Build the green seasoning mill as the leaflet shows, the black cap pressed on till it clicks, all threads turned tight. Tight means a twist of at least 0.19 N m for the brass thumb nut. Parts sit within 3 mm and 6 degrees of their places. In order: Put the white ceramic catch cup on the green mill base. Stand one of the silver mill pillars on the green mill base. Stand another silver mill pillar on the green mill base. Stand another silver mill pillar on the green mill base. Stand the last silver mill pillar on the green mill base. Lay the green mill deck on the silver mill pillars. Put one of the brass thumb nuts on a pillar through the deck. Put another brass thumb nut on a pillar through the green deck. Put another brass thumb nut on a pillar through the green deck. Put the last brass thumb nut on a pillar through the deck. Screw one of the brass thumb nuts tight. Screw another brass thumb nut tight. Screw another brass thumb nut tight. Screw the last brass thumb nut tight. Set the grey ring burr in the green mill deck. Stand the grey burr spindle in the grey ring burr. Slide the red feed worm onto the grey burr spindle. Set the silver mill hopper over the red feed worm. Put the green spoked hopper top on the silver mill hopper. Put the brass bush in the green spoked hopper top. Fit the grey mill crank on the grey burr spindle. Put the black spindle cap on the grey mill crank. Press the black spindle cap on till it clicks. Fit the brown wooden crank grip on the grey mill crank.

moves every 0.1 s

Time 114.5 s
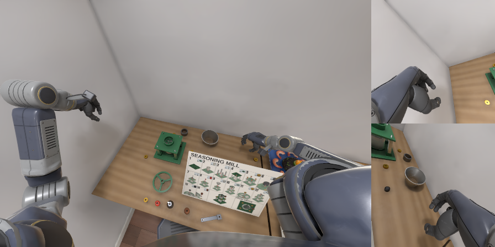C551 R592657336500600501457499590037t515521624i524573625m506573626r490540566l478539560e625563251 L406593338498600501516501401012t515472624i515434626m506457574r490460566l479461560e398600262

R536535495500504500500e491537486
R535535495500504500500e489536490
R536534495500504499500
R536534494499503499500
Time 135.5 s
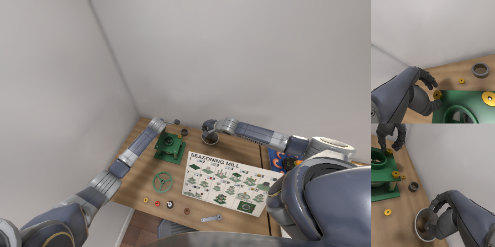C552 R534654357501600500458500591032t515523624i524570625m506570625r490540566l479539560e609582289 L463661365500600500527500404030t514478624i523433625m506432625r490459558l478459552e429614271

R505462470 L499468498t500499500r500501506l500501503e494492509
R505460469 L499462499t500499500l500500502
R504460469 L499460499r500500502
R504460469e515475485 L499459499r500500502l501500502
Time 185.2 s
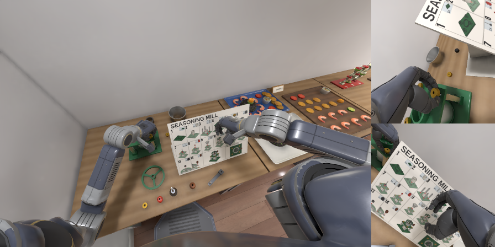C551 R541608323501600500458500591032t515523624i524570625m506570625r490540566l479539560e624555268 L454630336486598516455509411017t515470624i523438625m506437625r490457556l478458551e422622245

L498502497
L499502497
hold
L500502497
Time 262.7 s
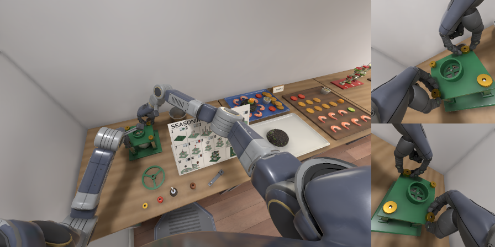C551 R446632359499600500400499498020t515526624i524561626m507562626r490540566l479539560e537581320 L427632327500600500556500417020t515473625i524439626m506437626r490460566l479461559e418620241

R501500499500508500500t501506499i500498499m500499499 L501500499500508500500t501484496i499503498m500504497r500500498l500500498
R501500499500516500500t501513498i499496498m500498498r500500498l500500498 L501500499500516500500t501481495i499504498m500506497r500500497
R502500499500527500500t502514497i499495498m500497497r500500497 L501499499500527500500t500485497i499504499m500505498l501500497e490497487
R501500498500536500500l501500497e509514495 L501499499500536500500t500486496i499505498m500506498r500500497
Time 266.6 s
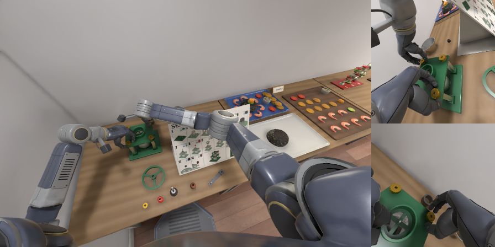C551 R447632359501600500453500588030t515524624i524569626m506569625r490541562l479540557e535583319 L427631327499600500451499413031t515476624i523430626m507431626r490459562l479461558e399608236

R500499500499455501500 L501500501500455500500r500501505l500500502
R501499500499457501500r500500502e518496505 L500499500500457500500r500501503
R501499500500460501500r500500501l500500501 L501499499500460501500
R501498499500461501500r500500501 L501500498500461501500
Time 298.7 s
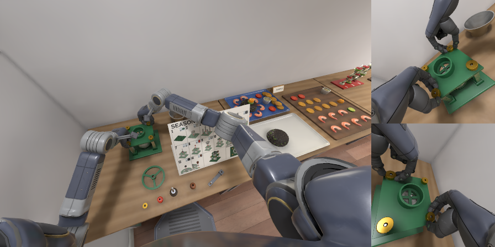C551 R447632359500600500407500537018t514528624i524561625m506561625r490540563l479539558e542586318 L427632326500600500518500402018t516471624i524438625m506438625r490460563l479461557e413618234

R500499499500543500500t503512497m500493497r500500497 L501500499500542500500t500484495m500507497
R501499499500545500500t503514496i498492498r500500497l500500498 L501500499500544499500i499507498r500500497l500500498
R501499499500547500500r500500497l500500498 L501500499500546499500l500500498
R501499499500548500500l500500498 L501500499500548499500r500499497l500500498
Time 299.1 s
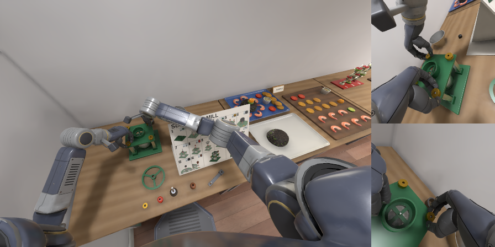C551 R447632359500600500450500587017t514529624i524561626m506561625r490540560l479540555e536591315 L427632327500600500454499411017t516471624i524438625m507438625r490460560l479461554e401610234

R500499499500548500500i499491497r500501497l500501498 L502500499500548500500
R501499499500538500500 L502499499500537500500
R501499499500519500500t504514496l500501498 L502499499500519499500t498485496r500499498l500499499
L502499499
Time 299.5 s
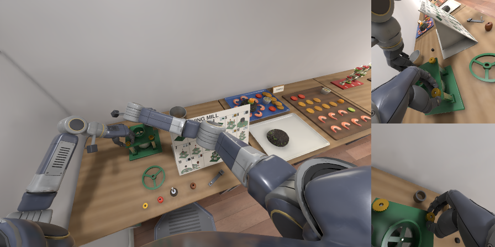C551 R447632359499600500500500600017t513528624i524560625m506561625r490541557l478541552e524588311 L427632326501600500416500446017t517470624i524438625m507438625r490459558l479460552e394603242

R501499498500500499500r499501499
Rt505512497i498494498m500494498 Lt498485495r499499499l500499499
R501499499t504510498i498495499m500496499r500501499
Rr500502499
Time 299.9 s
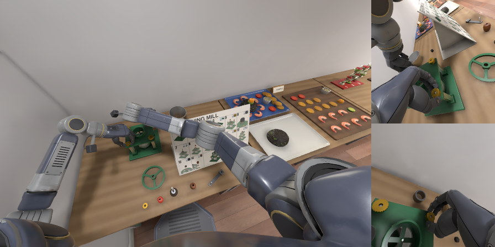C551 R447632359500600500500500600017t514528624i524561625m506561625r490542556l478541551e523588311 L427632326500600500416500446018t516471624i524438625m507438625r490458556l478459551e394603242

Rt504510498i499494498
L502499499500500501500
hold
hold
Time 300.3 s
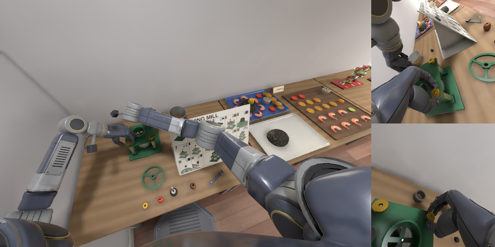C551 R447632359500600500500500600018t514528624i524561625m506561625r490543556l478541551e523588311 L427632326500600500416500446018t516471624i524438625m507438625r490457556l478459551e394603242

Re500494503
Re502489507
Re502486509
Re502485508
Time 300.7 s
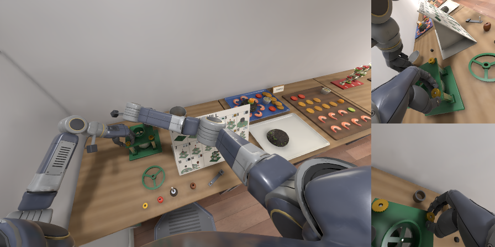C551 R447632359500600500500500600018t514528624i524561625m506561625r490543556l478541551e524584314 L427632326500600500416500446018t516471624i524438625m507439625r490457556l478459551e394603242

hold
hold
Rt505511497m499495498
Rt505510497
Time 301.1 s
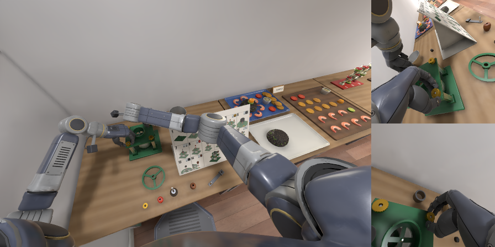C551 R447632359500600500500500600018t515528624i524561625m506561625r490543556l478541551e525583315 L427633326500600500416500446018t516471624i524438625m507439625r490457556l478459551e394603242

hold
Rt504512497i498493498m500495498
Rt502507499i499496499m500497499 Lt499491498i499504499m500503499
Rt500501500i500499500m501500500 L502498499t500499500i500501500m500501500
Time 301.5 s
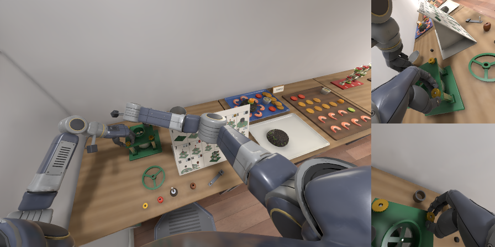C551 R447632359500600500500500600018t515528624i524561626m506561625r490543556l478541551e525583315 L427632326500600500416500446018t516471624i524438625m507438625r490457556l478459551e394603242

R500498498t500499500i500501500m500502500 Lt500501500i500499500m500499500
R500498498500500501500t500498500i500503500m500503500 L501498499t500502500i500497500m500497500
R500498498500496501500t500496500i500504500m499504500 L501498498500496500500t500503500i500496500m500496500
R501499499500489500500t500495500i500507500m500506500r500499502l500499502e511500504 L501498498501488500500t500504500i500494500m500494500r500501502l500501501
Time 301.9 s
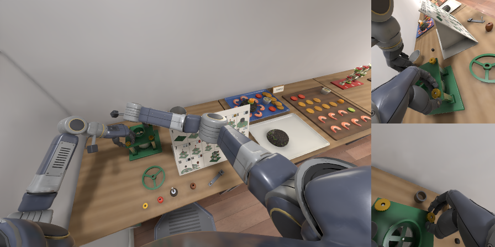C552 R446632359500600500495500600025t515525624i524565626m505565625r490543556l478541551e525583315 L428632326500600500419500442025t516475625i524435625m507435625r490458556l478459551e394603242

R502500499500478500500t500498500m500506500r500498504 L502499499500477500500t499502500r500501504l500501503
R502499499500464500500m501504500r500497505l501498505 L501499499500464500500
R502499499500456500500t501501500r500499506l501499503e535503507 L501499499500456500500r500501506l501501506e520519481
R502499499500454500500 L502499500500454500500m499498500l501500504
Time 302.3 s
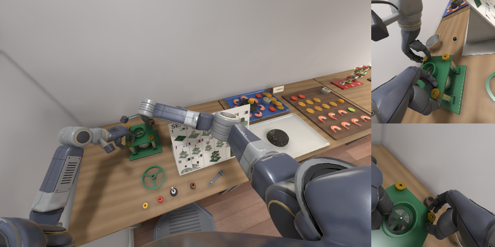C551 R446632359500600500444500583031t515523624i524570626m506570626r490541562l479539556e537584319 L427632326500600500461500408030t515476625i524431625m507431625r490459562l478460556e401610234

R502499500500455501500r500501503l500500502 L501499500500456501500r500501505l500500503
R501499500500458501500r500500502e513494505 L500500500500458501500r500500502l500500502
R500499500500461501500r500500502 L500500499500461500500r500500502
R500499500500462501500l500500502 L500500499500462500500
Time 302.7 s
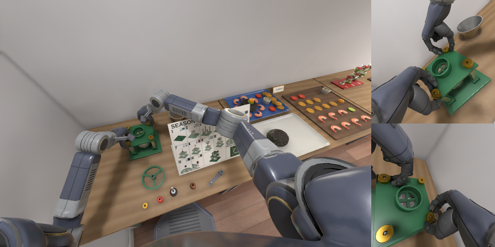C551 R446632359500600500406500534031t515524624i524570626m506570626r490541565l478539557e543582320 L427632326501600500522500402031t515476625i524431625m506430625r490460565l478460558e412618234

R501499499500462500500r500499501 L500499499500462501500
R501498499501467500500r500499501 L501499499500467501500l501501501e506501521
R501498498500482501500l501500501 L501500499500482501500
R501500498
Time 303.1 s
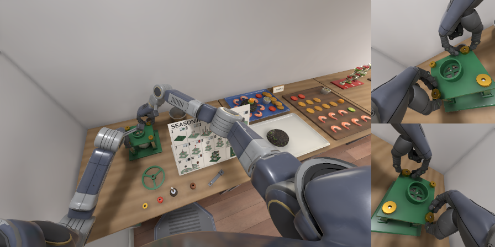C552 R446632359500600500400500498031t515524624i524570626m506570626r490540566l478539559e537581320 L427632326500600501556501417031t515476625i524431625m506430625r490460566l479461559e416619240

hold
R501499498501500500500
hold
hold
hold
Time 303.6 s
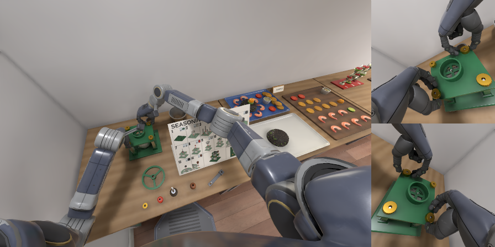C551 R446632359500600500400500498031t515524624i524570626m506570626r490540566l479539559e537581320 L427632326500600500556500417031t515476625i524431625m506430625r490460566l479461559e416619241

hold
L501499499e506502501
Le514506501
Le516507500
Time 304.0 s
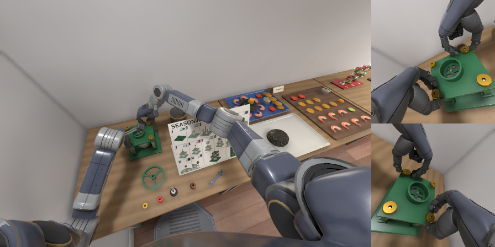C551 R446632359500600500400500498031t515524624i524570626m506570626r490540566l479539559e537581320 L427632326500600500556500417031t515476625i524431625m506430625r490460566l479461559e419621241

hold
L501500499500500500500
hold
L500499499
hold
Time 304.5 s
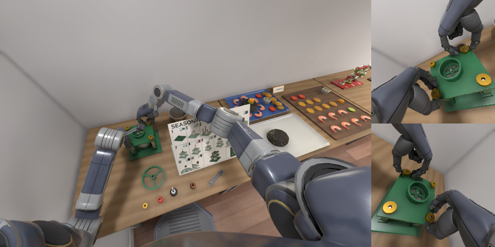C551 R446632359500600500400500498031t515524624i524570626m506570626r490540566l479539559e537581320 L427632326500600500556500417031t515476625i524431625m506430625r490460566l479461560e421622240

hold
Rt500504501i500494500m500494500 L501500499t500494500i500505500m501504500
R502500499
Rt500505500i500493500m500494500 Lt500494500i500505500m500505500
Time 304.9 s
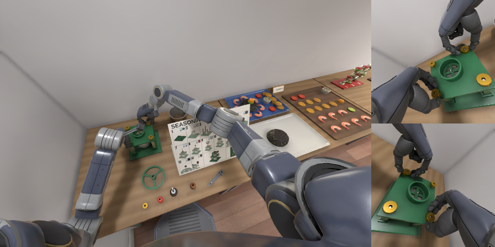C551 R446632359500600500400500498024t515526625i524565626m506566626r490540566l479539559e537581320 L427632326500600500556500417024t515473625i524435625m507433625r490460566l479461559e421622240

Rt500506500i500493500m500494500 L500500499t499500500i500505500m500505500
Rt500501500i500493500m500494500 L500500499500501500500i500505500m500505500
R501500499500502500500t500502499i500498499m500499499 L500500499500502500500i500506500m500505500
R501500499500509500500t500509497i499496498m500497498r500500499 L501500499500508500500t500495499i499502500m500501500
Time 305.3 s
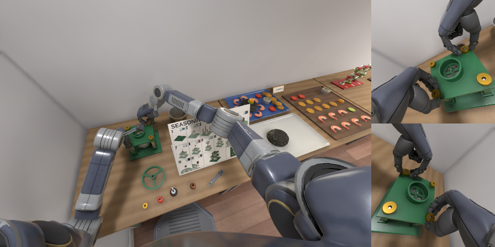C552 R446632359500600500400500501020t515527625i524561626m506562626r490540566l479539559e537581320 L427632327500600500554500416020t515474625i524439626m507438626r490460566l479461559e422622240

R502500499500517499500t501516495i498495497m500496497r500500497l500500497 L502500499500516500500t501488497i499503498m500502498r500500498l500499499
R501500499500527499500t502518495i498492497m499493497 L502500498500527500500t502482495i498506497m500504497r500500497l500500497
R501499499500535500500r500500497e508514494 L501500499500536500500t501482495i499508497m499506497l501500497
R501499499500540501500m499492497r500500497l501501498e499525487 L501499499500541500500r500500497l501500497
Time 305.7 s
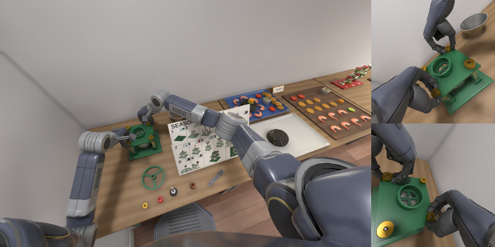C551 R447632359500600500410500543017t514529624i524561625m506562625r490540563l479539556e542585319 L427632327500600499512499401017t518470624i524438625m506438624r490460563l479461557e420622235

R500499500500543501500m500492497r500500497l501501498 L501499500500543500500t498485495i499509497r500500497l501499498
R500499500500545500500t504516496r500500497l501501498 L501499500501544499500t497485495l500500498
R501499500500546500500t505516496r500500497l500500498 L502499499501545499500t494485495r500500497l500500498
R501499500500546500500 L501499499500546500500
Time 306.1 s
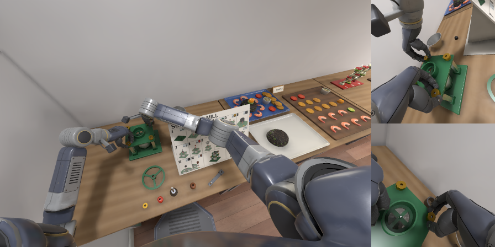C551 R446632359499600499456500590017t512529624i524560625m506562625r490540559l479540554e536590315 L427632327500600500449500414015t521469624i524439625m505439624r490460560l479461554e408615236

R501499500500546499500t507516496r500501497l500500498 L501499499500547500500t491486496r500499497l500499498
R502499500500547499500 L502499499500547500500
R502499500501547500500t509516495l500501498 L502499499500546500500
R503499499501535500500 L501499500500534500500t488487496m501505498r500499498l500499498
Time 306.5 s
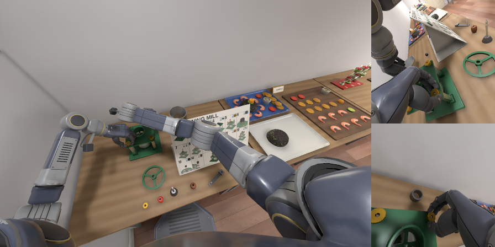C551 R447632360500600500522500598016t511530624i524560625m506563625r490541557l479541552e519586311 L428632326500600500406500465014t523468624i524439625m505438624r490459558l479460553e397605247

R502499498500516500500t511516495r499501499 L501499501500516500500
hold
L501499501501501500500i499506498m501507497r500499499
R501499499t511515496i498492498m499491496r500502499l500501500
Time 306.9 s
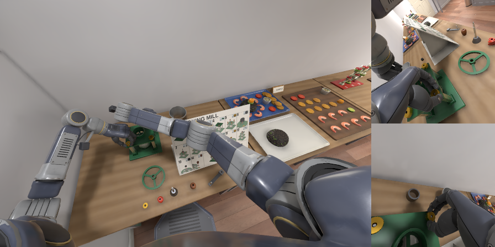C551 R447632359500600500529500596016t512530624i525561625m506563626r490541556l478541551e515584309 L428632326501600500404501472013t523468624i524440625m506438624r490458556l478459551e396603250

hold
Re500493504
Re501489507
R501499500t510516495i497491497e501488507
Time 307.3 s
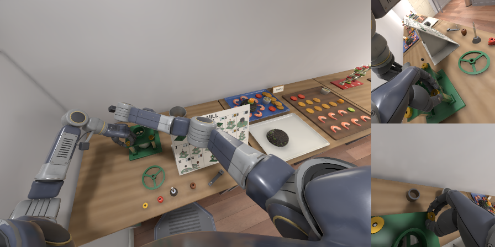C551 R447632359500600500529500596016t517530624i525561626m505563625r490543556l478542551e515582311 L428632326501600500404501472013t523468624i524441625m507438624r490458556l478459551e396603250

Rt506515495e500488506 Le497496503
hold
hold
Rt504515496 Li499504499m500506498r499499500l500499500
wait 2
R502499499500500500500t502508498i499496499m500495498 L501499502500500501500t493494498i500502499m500503499
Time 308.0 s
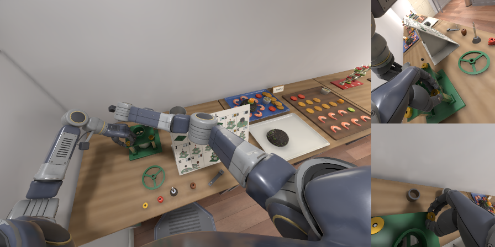C551 R447632360500600500529500596016t517530624i524561626m505562625r490543556l478542551e516579312 L428632326501600500404501472014t523467624i524440625m507438625r490457556l478458551e395602250

Rt501500500i501500500m500499500 L501499503t500501500i500501500m500501500r501501500l500501500
Rt500498500i500502500m500501500 Lt500502500i500499500m500499500
R502499499500499500500t500497500i500503500m500503500 L500499503500498501500t498503500i500497500m500497500
R502499499500492500500t500497500i499504500m500504500 L500499502500491501500t497503500i500496500m500496500
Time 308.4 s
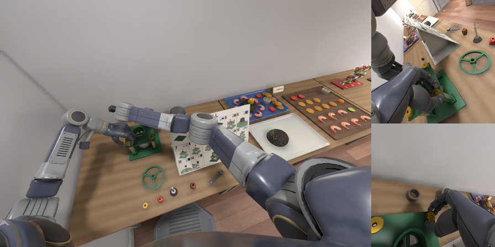C551 R447632359500600500528500596021t517528625i524563626m505564626r490543556l478542551e516579312 L427632327500600500404500471019t525471624i525437625m507437625r491458556l478459551e395602250

R502499499500483500500t500495500i499507500m500505500r500499502l500499501 L501500500500483501500t495505500i499494500m500495500r500501502l501500501
R501499499500473500500t499497500r500497503l501498505e528504511 L502500499500473501500t493505500i499494500m500496500r500501506l501503503
R501499499500465500500m501502500r500498506l500499503 L503499498500465500500t491504500r499500505l501502505
R502499498500462500500t499500500i500501500r500499504l501498505 L502499499500462500500t495501500i500498500m499497501r499501503l500501503
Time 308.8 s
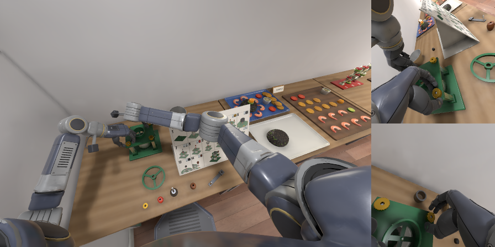C551 R447632359501600500490500599030t516524624i523570626m505569626r490540559l478540554e528582317 L427632327500600500422500438029t518476624i524431625m507434624r490459561l478461554e400608242

R502499499500461501500l500499504 L501500500500461501500m499496501r500500502l500500502
R501500500500461501500r500500502e530502507 L501501501500460501500r500500502l500499503
R501500500500464500500r500500502 L502500501500463500500m500496501r500500502
R501498500500477500500r500500502l501500501 L502499499500477500500r500500502l500499503
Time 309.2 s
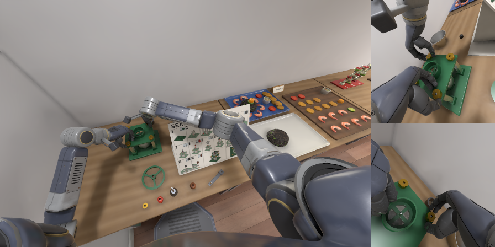C551 R447632359501600500437500578030t516524624i523570626m506569626r490540563l478539558e540583320 L427632327500600500469500405031t515476624i524430625m506430625r490459563l478460557e410616235

Rr500500502l501500501 Lm500501500r500500502
Rr500500502 Lt500499500m500501500r500500502l501500501
Rr500500502 Ll501501501
Rr500500502 Lr500501501
